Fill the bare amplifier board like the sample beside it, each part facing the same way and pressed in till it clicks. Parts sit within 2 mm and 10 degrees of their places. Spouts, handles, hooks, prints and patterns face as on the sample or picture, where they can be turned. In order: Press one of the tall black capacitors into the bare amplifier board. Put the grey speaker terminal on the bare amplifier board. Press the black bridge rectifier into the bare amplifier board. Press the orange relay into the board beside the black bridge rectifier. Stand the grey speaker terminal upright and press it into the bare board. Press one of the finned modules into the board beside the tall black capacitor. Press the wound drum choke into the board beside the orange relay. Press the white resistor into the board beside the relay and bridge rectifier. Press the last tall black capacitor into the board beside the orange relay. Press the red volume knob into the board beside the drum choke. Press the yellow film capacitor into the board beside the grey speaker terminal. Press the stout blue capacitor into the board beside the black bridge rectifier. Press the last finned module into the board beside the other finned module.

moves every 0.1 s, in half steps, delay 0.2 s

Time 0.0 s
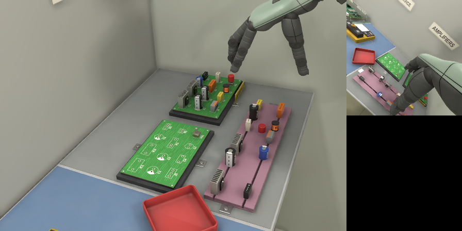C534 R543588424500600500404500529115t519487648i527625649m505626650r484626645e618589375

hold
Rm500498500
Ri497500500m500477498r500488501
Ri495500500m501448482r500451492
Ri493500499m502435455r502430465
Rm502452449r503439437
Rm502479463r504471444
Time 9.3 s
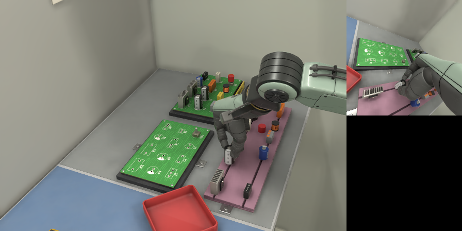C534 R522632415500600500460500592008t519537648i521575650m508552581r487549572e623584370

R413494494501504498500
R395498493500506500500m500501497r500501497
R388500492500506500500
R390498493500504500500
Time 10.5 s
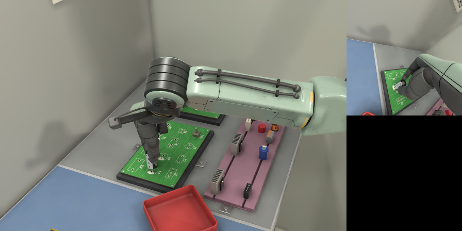C534 R478630411500600500466500594009t519537648i521575650m508554576r486551567e577581376

hold
R500498500
R500498500500502500500
hold
hold
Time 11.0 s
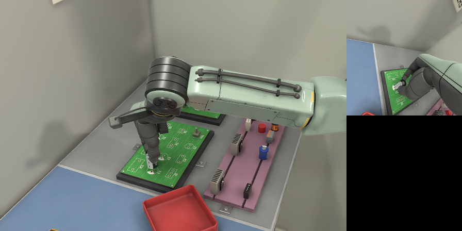C534 R478629411500600500467500594009t519537648i521575650m508554576r486551567e578581376

R499502502502492501500t502515496i503485495
R499504502502488501500t502516496i503484495
R500506500500490500500i503483495
R500508500500492500500
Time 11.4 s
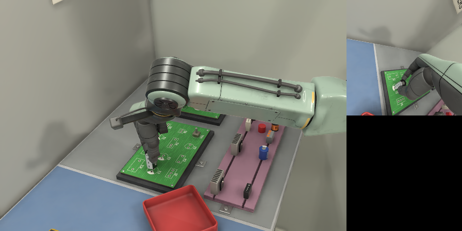C534 R478630411500600501464499593009t519537648i521575650m508554576r486551567e578581376

R500510500
R500510500
R500510500
R500512500
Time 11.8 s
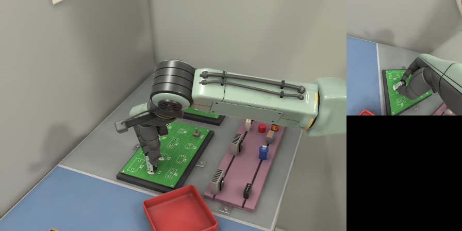C534 R478631411500600501460499591008t520537648i522575650m508554576r486551567e580581376

R500514500
R502516501
R503516499
R503516499
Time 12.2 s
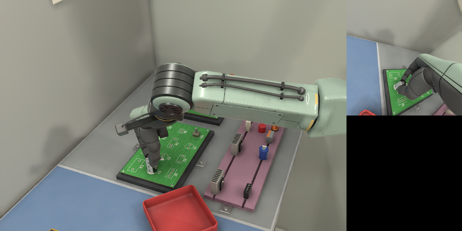C534 R478633411500600501460499591008t521537648i522575650m508554576r486551567e580581376

hold
hold
R500510500
R500504500t501515496i502485495
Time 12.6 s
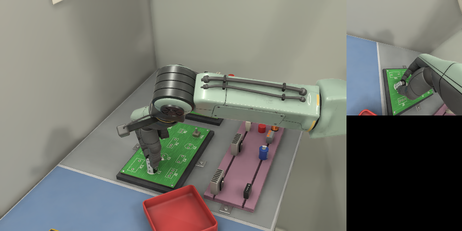C534 R478633411499600501460499591008t520537648i522574650m508554576r486551567e580581376

R499500502
R497496501
hold
Rt501514496i502486496
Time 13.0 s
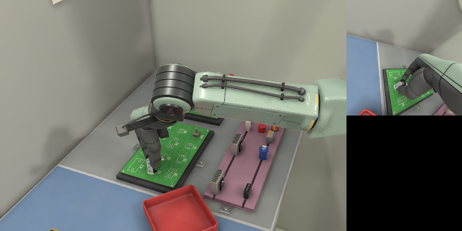C534 R478633411500600501460499591009t521536648i521574650m508554576r486551567e580582376

hold
hold
R500500500t500507498i501493498
R500502500t500499500i500500499
Ri500501500
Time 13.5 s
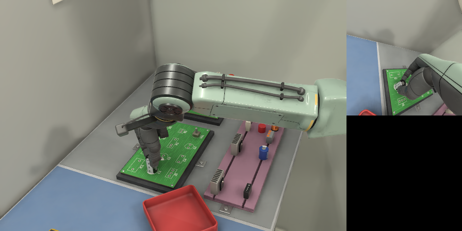C534 R478633411500600501460499591009t520536648i521575650m508554576r486551567e580581376

R500500500
R500492500t500499500i500501500
R500484500
R503474502t500495500i499505500m500500501r500500501
R510468503500502500500t500494500i499506500m500501504r500498506
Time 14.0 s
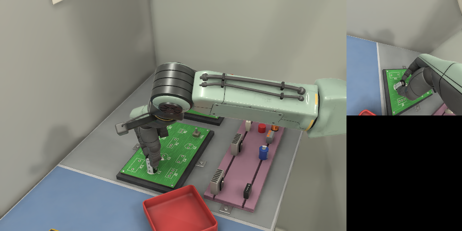C534 R478632411500600501460499591012t520534649i521577650m508554576r486551567e580581376

R525476508500510500500i499506500m500498509r501497508
R546486513498518499500t499498500m500498509r501497508
R571496521498526499500m500499507r500499506
R590500528500532500500m500499504r500500505
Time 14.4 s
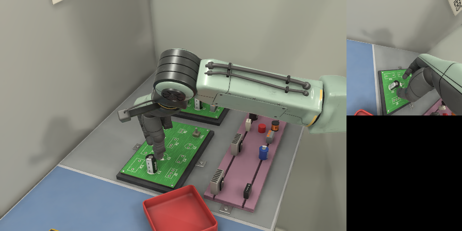C534 R482626413499600500464499593020t520529649i520583650m508553582r486549574e581582376

R603500531501534498500m500500503
R609500532501534498500m500500503
R610502535501536498500
R610502535499536497500
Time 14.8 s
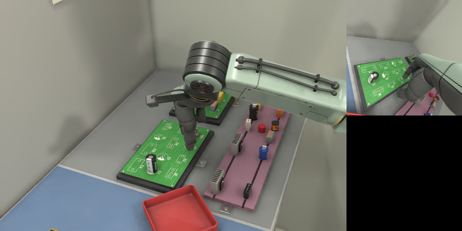C534 R502626419499600500488500599020t519529649i520584650m508552588r487548579e592584376

R611502533499536497500
R611502533501538498500
R606502533501536498500
R600502532501534498500
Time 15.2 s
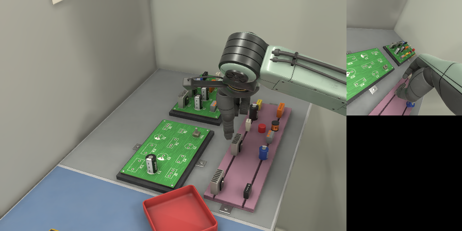C534 R526626427499600500515501599020t519529649i520584650m508552590r487548580e606585374

R582508526501530498500
R563514519501524498500
R537512513501514498500
R518508506501508498500
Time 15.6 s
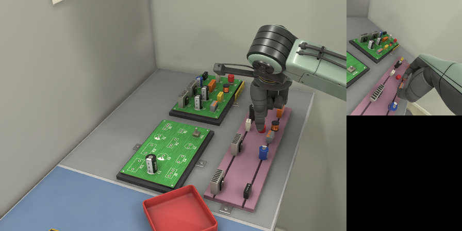C534 R546627434499600500539501592020t519529649i520584650m508552590r487548580e616585370

hold
hold
hold
R500500500
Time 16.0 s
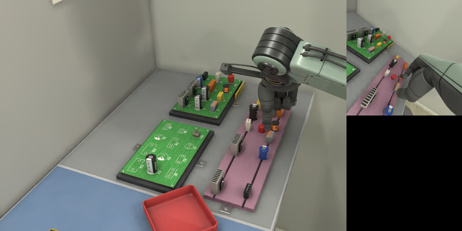C534 R550629435499600500544500590020t519529649i520584650m508552590r487548580e618585368

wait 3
R502504501
R502510501
R504522500500498500500
R504536500
R504542500
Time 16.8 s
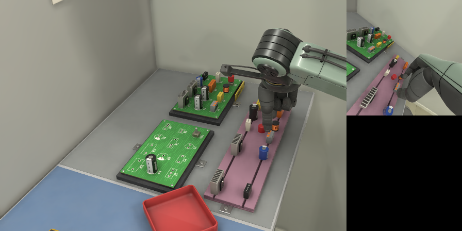C534 R550630435500600500544500590020t519529649i520584650m508552590r487548580e618585368

R502538501
R500526500
R500514500
hold
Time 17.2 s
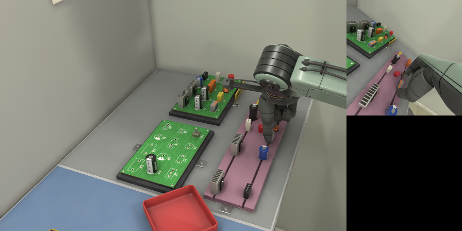C534 R551638435500600500543500590020t519529649i520584650m508552590r487548580e619584368

hold
hold
Rt500504500i500497500
Rt500505500i500496500
Rt500505500i500496500
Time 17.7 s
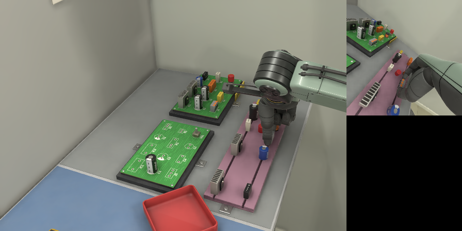C534 R551640435499600500543500590020t519529649i520584650m508552590r487548580e619584367

Rt500504500i500496500
Rt500504500i500495500
Rt500502499i500498499
Rt501506498i501494498m500500498r500500498
